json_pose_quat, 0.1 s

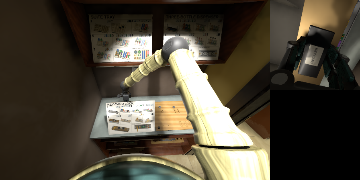R 760 54 126, 0 0 -100, 100 1 0, 50. Base. Camera 135 -3 844, 76 -4 -65, -5 -100 0
{"arm": {"position": [0.760, 0.054, 0.126], "rotation": [0.001, -0.704, -0.710, 0.002], "gripper": 0.050}, "base": [0.000, 0.000, 0.000]}

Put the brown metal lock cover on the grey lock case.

{"arm": {"position": [0.755, 0.074, 0.129], "rotation": [0.002, -0.703, -0.711, 0.000], "gripper": 0.040}}
